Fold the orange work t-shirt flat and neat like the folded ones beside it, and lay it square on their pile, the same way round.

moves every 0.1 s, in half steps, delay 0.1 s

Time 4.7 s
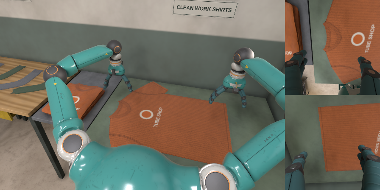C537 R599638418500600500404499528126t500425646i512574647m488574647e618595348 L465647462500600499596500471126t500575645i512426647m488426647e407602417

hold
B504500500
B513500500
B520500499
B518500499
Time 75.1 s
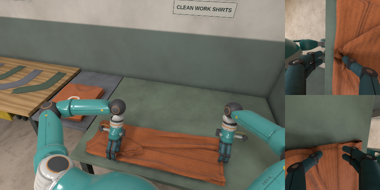C537 R591686379492595471474470408050t500466645i512533646m488533647e609616324 L466685381490594468526534590050t500534646i512467647m488467647e398638401

L500500500
hold
hold
R502490505504500500500t500502500i500498500m500497500 L503494503501500498500t500497500i500502500m500503500
R503480512508500497500t500503500 L504486506503498497500t500495500i500505500m500505500
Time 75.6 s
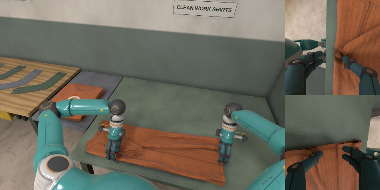C537 R591686379492595471473470408050t500466645i512533646m488533647e609616324 L466685380490594468526534590050t500534646i512467647m488467647e398638401

R505474519512500497500t500514497i500490498m500489498 L506482507505498498500t500495500m500505500
R505476524514500497500t500503500i500498500m500497500 L508484508508500497500t500495500i500505500m500505500
R507486529514500497500t500513497i500490498m500489498 L508488506508500497500t500497499i500502499m500503499
R509496534512500497500t500496501i500501501m500503500 L507494505505500498500t500488497i500509498m500509498
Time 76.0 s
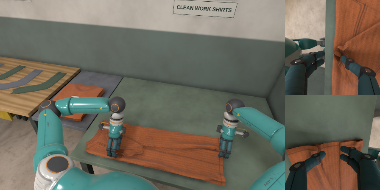C537 R592682383494598479473478406035t500475644i512527646m488526646e610614323 L467682382492595471527530592040t500529646i512472647m488472647e398636401

R510502537512500497500m500503500 L507496503504500500500t500497499i500502499m500502499
R512502538513500495500t500493502 L507498503504500500500t500491498i500507499m500507499
R513502541513500495500m500503501 L508498501505500498500t500504501i500498501m500498501
R510504542512500497500i500501500 L508498501505500498500
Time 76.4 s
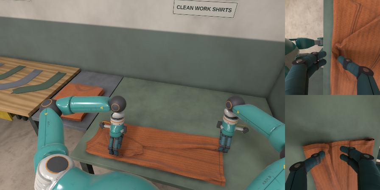C537 R594681391496599488472488405039t500472645i512527646m488527646e608613325 L469681383493597475527526593028t500522644i512477645m488477645e399635402

R512506542511500496500 L506498501505500498500
R512506542511500496500 L507500499t500503501
R508504536510500498500 L505500498503500499500t500501501
R508504527507500499500 L503500499503500499500
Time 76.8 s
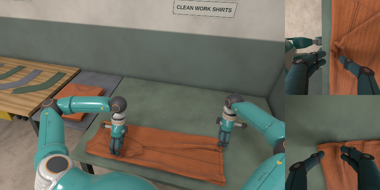C537 R597682401499600497472497404041t500471646i512528646m488529647e606614329 L471680383494598479527522594033t500526645i512475646m488476646e400635402

R504504515
Lm500499500
R500500500
hold
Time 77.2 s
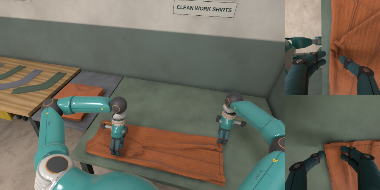C537 R598683405500600500472500404041t500471646i512528646m488529647e604615331 L471680383495598480527521594034t500526646i512475646m488475646e401634402

R499496497
R491482492
R482466486
R476454481
R473450477
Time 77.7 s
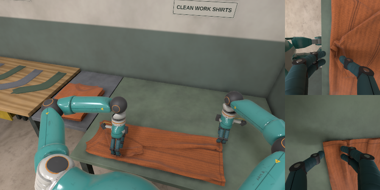C537 R596680403500600500472500404041t500471646i512528646m488529647e605612329 L471680383495598480527521594034t500526646i512475646m488475646e401634402

R475452478e505484485
R479458482e504488486
R489476491e502496495
hold
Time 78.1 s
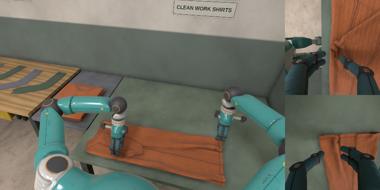C537 R590669398500600500472500404041t500471646i512528646m488529647e606609325 L471680383495598480527521594034t500526646i512475646m488475646e401634402

R500500500 L502500501
hold
hold
hold
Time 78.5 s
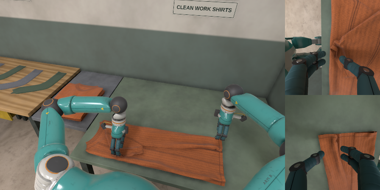C537 R590668398500600500472500404041t500471646i512528646m488529647e606609325 L471680383495598480527521594034t500526646i512475646m488475646e401634402

R503498499501500498500
R508494497
R513492495501502498500
R516488494501502498500e500488489
R518486493501502498500e500484485
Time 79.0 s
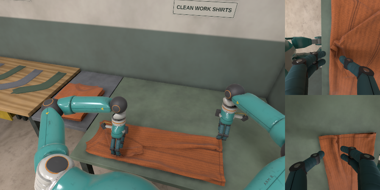C537 R591667398501600500472501404041t500471646i512528646m488529647e607608324 L471680383495598480527521594034t500526646i512475646m488475646e401634402

R524482491502502496500e503486484
R527480488502502496500e504486482
R531478485502502496500e505486478
R533476484503504497500e506486476
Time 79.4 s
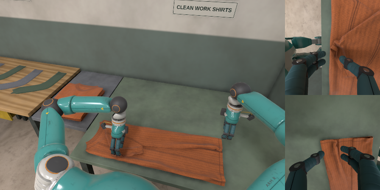C537 R597663395503600502470502405041t500471646i512528646m488529647e607605321 L471680383495598480527521594034t500526646i512475646m488475646e401634402

R537474481503504497500e506486472
R537476479503504499500e507488470
R539474476503506499500e507488468
R541474472503506499500e509490465
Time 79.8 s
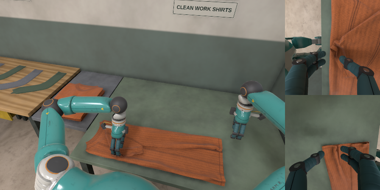C537 R604658391505600504467505406041t500471646i512528646m488529647e609602315 L471680383495598480527521594034t500526646i512475646m488475646e401635402

R541476470504506502500e510492463
R542478468504506502500e509492460
R541482466504506502500e509494460
R538486464505506504500e511500459
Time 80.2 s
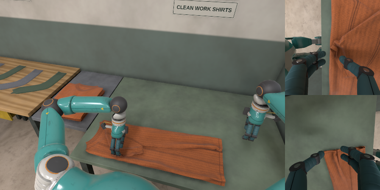C537 R613653386504600506463508407041t500471646i512528646m488529647e611600306 L471680383495598480527521594034t500526646i512475646m488475646e401634402

R538488464506504507500e513506460
R535494465505504509500e512508462
R533500464504504511500e514514463
R526506466503502512500e515520465
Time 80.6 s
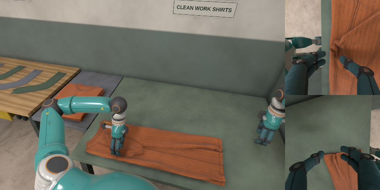C537 R622650377500599511459510409041t500471646i512528646m488529647e613601297 L471680383495598480527521594034t500526646i512475646m488475646e401635402

R520512469504500515500e514522467
R516516474506500516500e515526471
R510522478506498516500e517532477
R503526484505494518500e516536483
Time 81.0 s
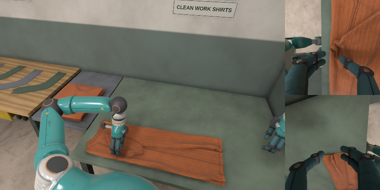C537 R626652370489598515457509410041t500471646i512528646m488529647e617606290 L471680383495598480527521594034t500526646i512475646m488475646e401635402

R496530489505492519500e516536489
R488532497505492519500e516538494
R481534503505490519500e513540499
R476536509505488519500e514544508
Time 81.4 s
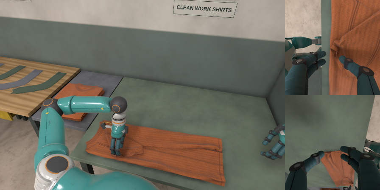C537 R625658368474595518461507408041t500471646i512528646m488529647e620615287 L471680383495598480527521594034t500526646i512475646m488475646e401634402

R483540514502496516500e513542515
R491542520497504512500e510536522
R492544523493506510500e508534527
R487540529494504508500e506534531
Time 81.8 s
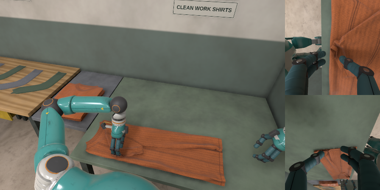C537 R621667371462591518464503407041t500471646i512528646m488529647e623624290 L471680383495598480527521594034t500526646i512475646m488475646e401634402

R481538533493502506500e505532539
R476536535491500505500e500524539
R471532537492498503500e499518548
R469528541493498501500e499514548
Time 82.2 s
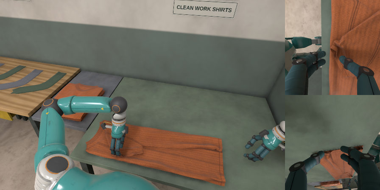C537 R617675378457589513463495407041t500471646i512528646m488529647e624630298 L471680383495598480527521594034t500526646i512475646m488475646e401635402

R467524540492496499500e496506549
R465518539493496497500e494498550
R465512539492494494500e490496552
R466506538493494491500e489490550
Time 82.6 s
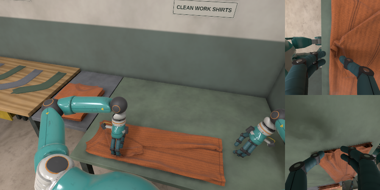C537 R611680386457590507465490407041t500471646i512528646m488529647e623632309 L471681383495598480527521594034t500526646i512475646m488475646e401635402

R467506536493494491500e487488549
R470500535494494489500e485484544
R473496532495494487500e483480543 Le498498499
R476492529495496487500e482476540 Le500502500
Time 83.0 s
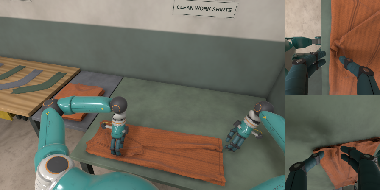C537 R603682394463593500468487406041t500471646i512528646m488529647e620630320 L471680383495598480527521594034t500526646i512475646m488475646e401635402

R481490529495496487500e479476539
R484486528497496486500e480472537
R485486524498496484500e481472529
R489484519498498484500e482472527
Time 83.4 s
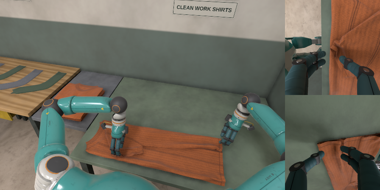C537 R598680401474596495471487405041t500471646i512528646m488529647e615624329 L471680383495598480527521594034t500526646i512475646m488475646e401635402

R492482518497498486500e481472524
R495480517499498487500e481472522
R494482515499498487500e483476519
R494480513501498487500e485476513
